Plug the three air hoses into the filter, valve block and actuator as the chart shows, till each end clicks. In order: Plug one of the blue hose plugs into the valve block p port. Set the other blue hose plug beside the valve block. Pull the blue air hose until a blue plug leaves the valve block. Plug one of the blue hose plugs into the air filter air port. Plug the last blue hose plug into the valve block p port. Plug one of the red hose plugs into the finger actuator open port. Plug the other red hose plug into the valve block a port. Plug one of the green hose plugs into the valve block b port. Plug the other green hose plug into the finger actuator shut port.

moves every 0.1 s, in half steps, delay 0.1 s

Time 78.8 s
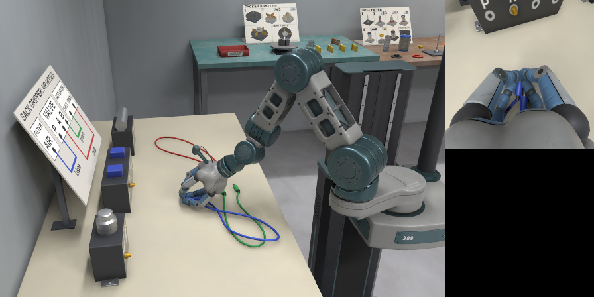C526 R470679531426565517560554559004t500495657i511500658m500518656r481500655e547573506

hold
R500496500t500516489i473500481m500477486r522500487
R500488500t500503495i487500490m500488493r512500494
R503476499t500486500i507500498m500502500r499500500
R508462498t500483501i515500500m500508502r493500502
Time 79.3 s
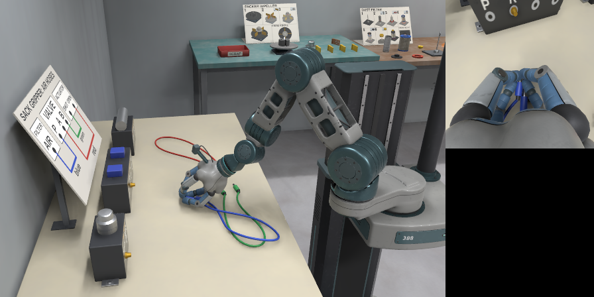C526 R470677531426565517560554559006t500493656i512500657m500519656r480500656e548571505

R522454495t500482502m500508502r493500502
R535452493m500507502r494500502
R537466490m500503501r498500501
R530486493
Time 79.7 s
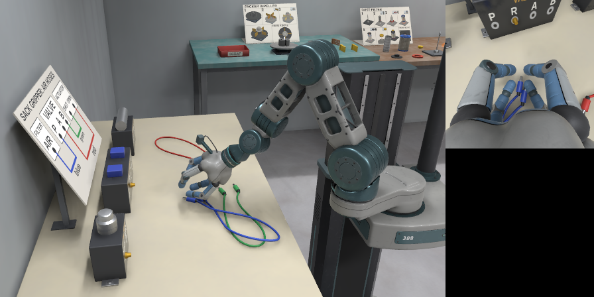C526 R476668530426565517560554559033t500475657i525500657m500527658r473500658e557564499

R517498496m500499499
R506500499
hold
hold
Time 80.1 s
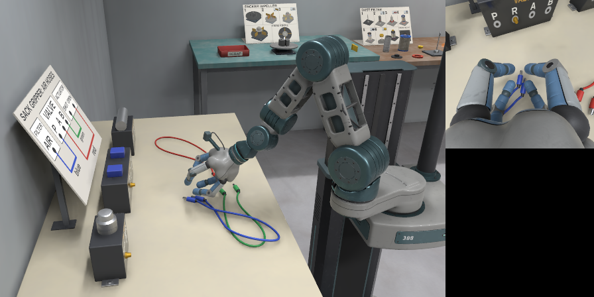C526 R479667529426565517560554559033t500474657i526500658m500526657r473500658e559564499

R485508505499504502500
R472518511499512502500
R465528511500520500500
R469532509500526500500
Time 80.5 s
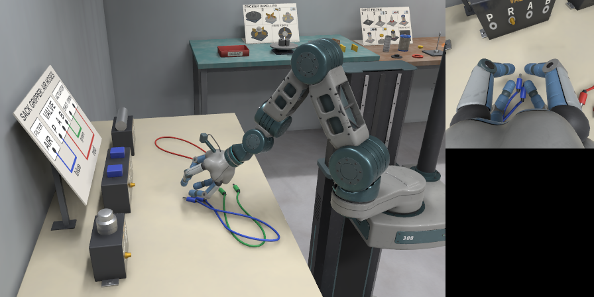C526 R474671531427565522565554554033t500474657i526500658m500526657r473500658e554567499

R478534505502520501500
R487532502502510501500
R496524502
R499516502
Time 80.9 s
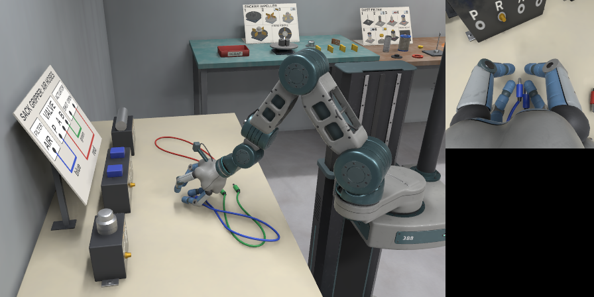C526 R471677532429564529569555548033t500474657i526500658m500526657r473500658e547571497

R500510500m500501501
R504506498
R513504494
R522504490r499500500
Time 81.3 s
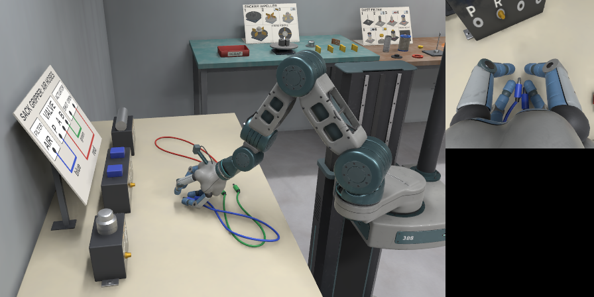C526 R472678532429564530569555548032t500474657i526500658m500525657r475500657e547572497

R529504487
R528504489t500505500i495500500m500496501r504500500
hold
R501504498t500505500i495500500m500496500r498500500
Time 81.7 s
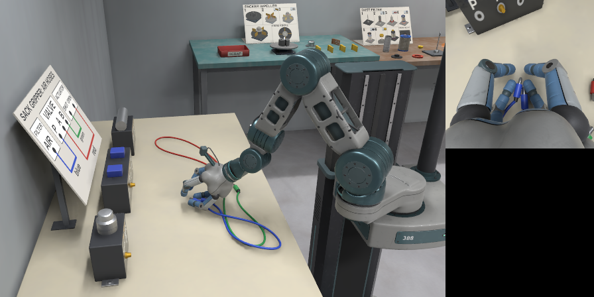C526 R476678530429564530569555548026t500477657i523500658m500522658r477500657e549571497

R497504501t500505500i495500500m500495500r497500500
Rt500505500i495500500m500495500
Rt500505500i495500500m500495500r497500501
Rt500505500i495500500m500494499
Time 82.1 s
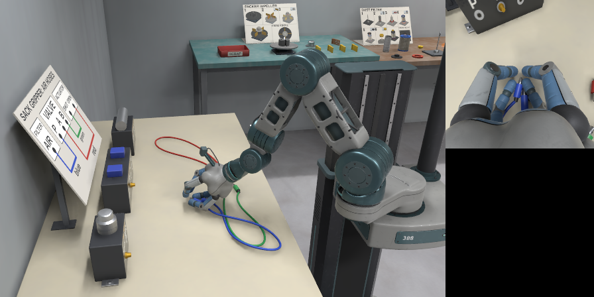C526 R476679530429564529569554548016t500483657i518500658m500518658r477500656e549571497

Rt500505500i495500500m500498499
Rt500505500i495500500
Rt500505500i495500500
Rt500505500i494500500
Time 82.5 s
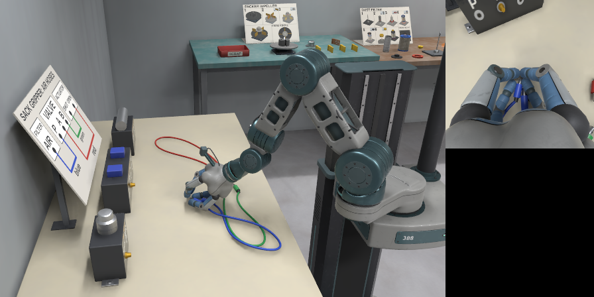C526 R476679530429564529569555548010t500489658i513500658m500518658r477500656e549571497

Rt500506500i494500500
Rt500502499i497500498m500498499r499500501
Rt500506496i490500494m500490496r506500498
Rt500513492i480500487m500480490r516500493
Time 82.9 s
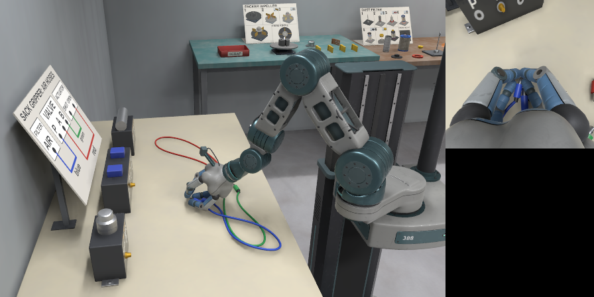C526 R476679530429564529569555548008t500490658i511500658m500517658r477500656e549571497

Rt500519487i471500479m500471482r525500486
Rt500519487i471500479m500472482r526500485
Ri470500479r526500485
hold
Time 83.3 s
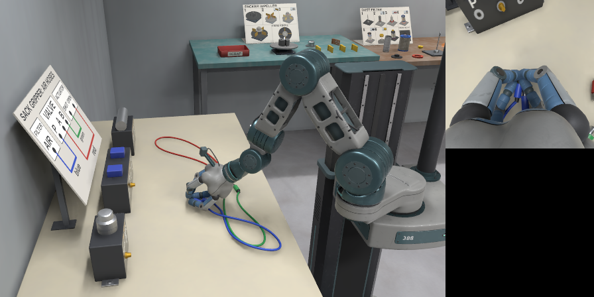C526 R476679530429564529569554548000t500493656i510500657m500511655r480500655e548571497

Rt500518489
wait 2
R500494500
R500484500
R500470500
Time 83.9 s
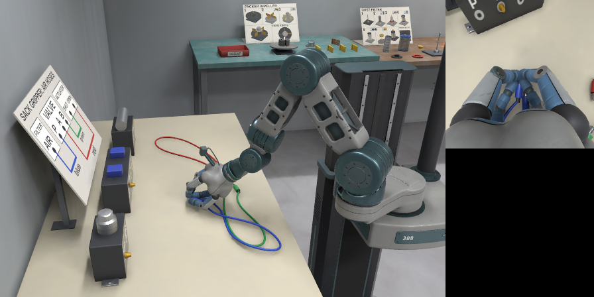C526 R476678530429564529569554548000t500493656i510500657m500509654r487500652e549571497

R499460497r515500490
R499450490497500493500
R497442479493498484500t500502501i495500500m500502504r494500506
R490440451489490472500
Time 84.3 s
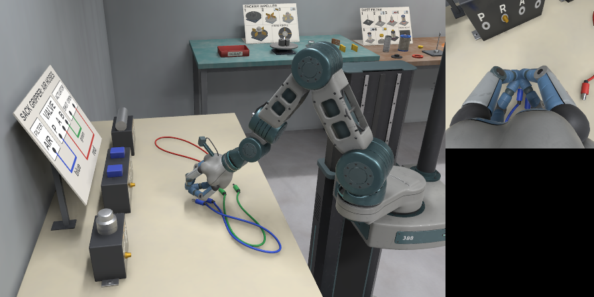C526 R476669528431567528571553547000t500493657i510500658m500508654r488500652e554566492

R487444423487480464500i495500499m500500503r496500505
R482460404493470474500m500496501r501500502
R480478396497462489500m500495499r504500500
R475494393501458498500m500495499r505500500
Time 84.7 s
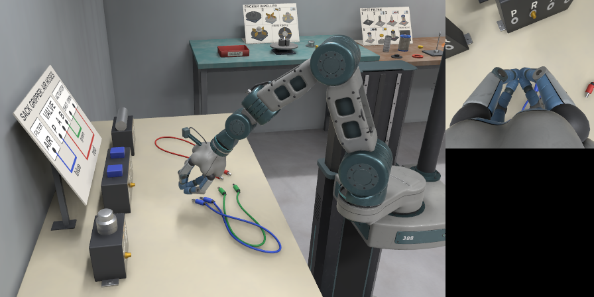C526 R473659508442580511569542559000t500491659i512500660m500510659r484500658e563560482

R469504394500458504500r506500499
R464516400499462513500r506500499
R458526405498468522500r507500499
R448534413498478534500r507500499
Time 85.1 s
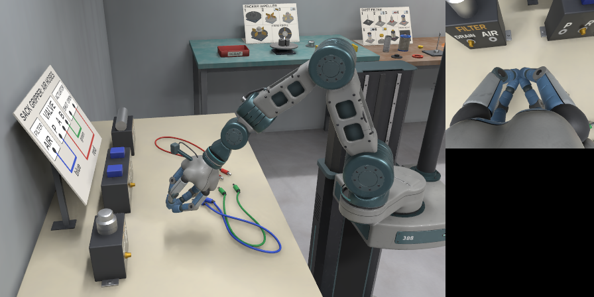C526 R466661489436577496550545574000t500491659i512500660m500509659r486500659e560561480

R441540425495488539500r508500498
R446536450495496530500t500510495i483500492m500486493r513500493
R456528475497500517500t500515491i475500486m500478487r521500487
R475514491499500509500t500519489i471500482m500474483r525500483
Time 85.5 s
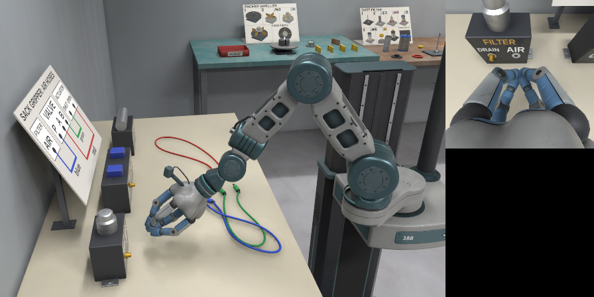C526 R454668475422561489533556576000t500492659i512500660m500509659r488500659e548569479

R493506500500500504500t500519488i470500480m500473482r526500483
R501500503t500520487i468500478m500471480r528500481
Ri467500477m500471479
Rt500520487m500470479r529500480
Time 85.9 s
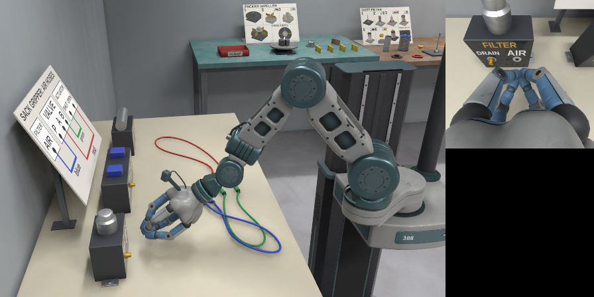C526 R452669474420559488531557576000t500493658i511500660m500508658r489500658e545572479

R500496500t500511491i478500484m500481486r519500486
R503492499t500494497i499500494m500502495r500500495
R520488503t500483500i514500497m500517499r486500499
R535488505t500482501i515500499m500518500r486500500
R539490505m500515502
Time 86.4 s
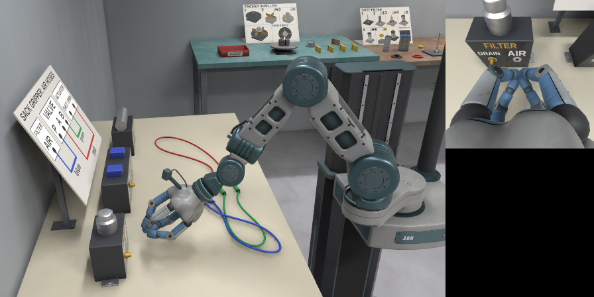C526 R455668475420559489531557576014t500482657i517500656m500515656r483500656e548570479

R535498505r494500501
R521500504t500499500
hold
hold
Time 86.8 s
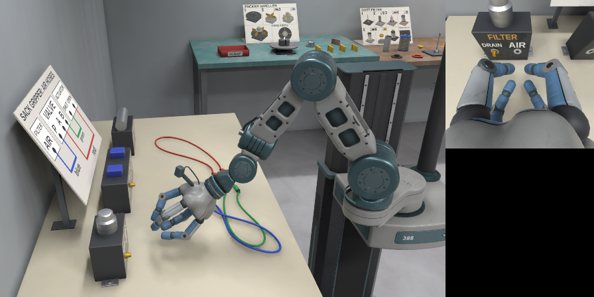C526 R461667476420559488531557576034t500473657i526500657m500526657r474500657e551568480

hold
R522488514500504500500
R546476529500508500500
R560468551499516497500
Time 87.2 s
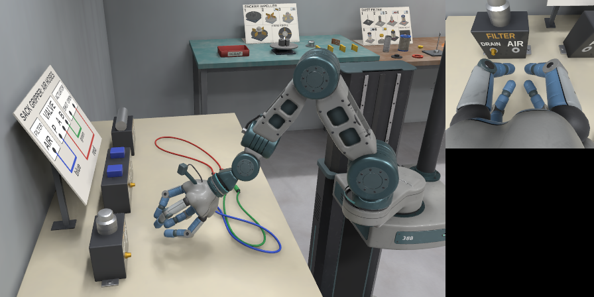C526 R464665478420559490532557575034t500474657i526500657m500526657r474500657e552567480

R561470573499524497500
R557476587500532496500e566478485
R554482595500538496500e561488477
R551488596500538496500e548492483
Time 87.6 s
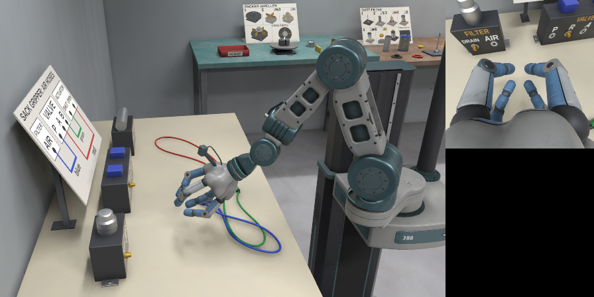C526 R478659496421561508550556566034t500474657i526500657m500526657r474500657e568561478

R548494601499538494500e532498494
R544504603499538494500e517500503
R540514595500534496500
R528526572501522498500
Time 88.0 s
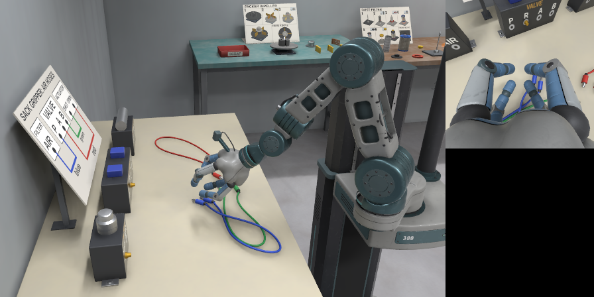C526 R487660518428563527567555550034t500474657i526500657m500526657r474500657e572561479

R516532543500512500500
R507522519
R501508506501502498500
hold
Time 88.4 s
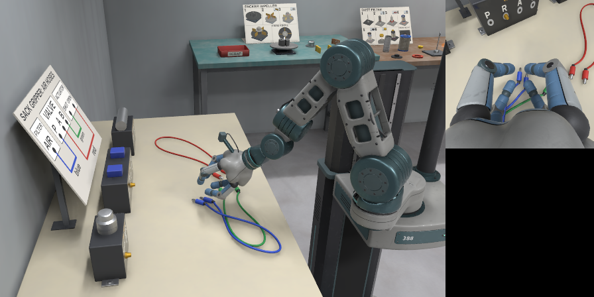C526 R490664524429564531570555546034t500474657i526500657m500526658r474500657e569562483

hold
R496508495498506499500
R492516490498514496500
R489518488497522493500
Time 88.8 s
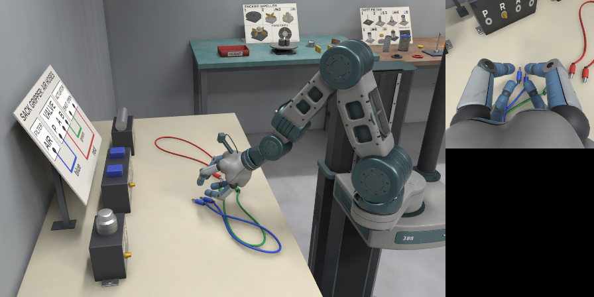C526 R489665523431565533572554544034t500474657i526500657m500526658r474500657e568562482

R490516489495526492500
R493514493495528492500
R494514494495530492500
R493514493495530492500
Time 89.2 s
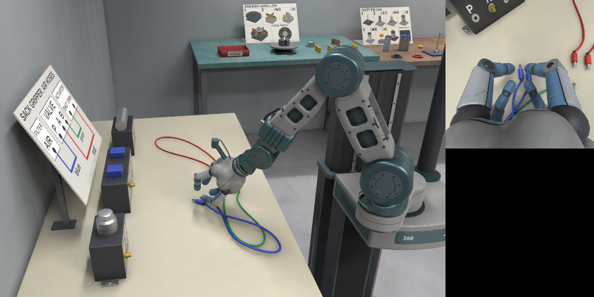C526 R487669522443570544582551525034t500474657i526500657m500526658r474500657e562566475

R494512494497530493500
R494514494496530495500
R494518494494528494500
R496524495496518495500
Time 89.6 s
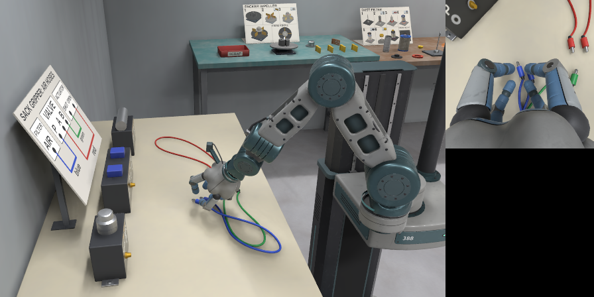C526 R486673521457574552588548505034t500474657i526500657m500526658r474500657e556570470

R497528498498508499500
R498524499
R498518499500500500500t500505500i495500500m500495500r505500500
R501514498
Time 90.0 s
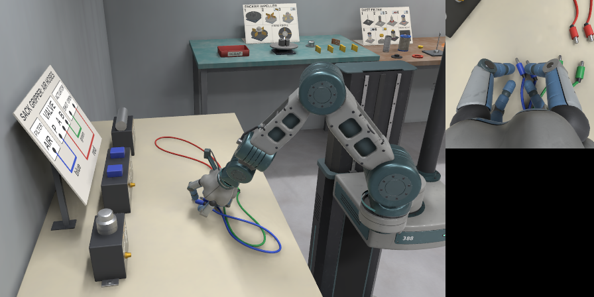C526 R486677521459574553588548501033t500474657i526500657m500526658r474500657e553572470

R500510500t500505500i495500500m500495500r505500500
R500508500t500505500i495500500m500496500r504500500
Rt500505500i495500500m500496501r504500501
Rt500505500i495500500m500497501r503500501
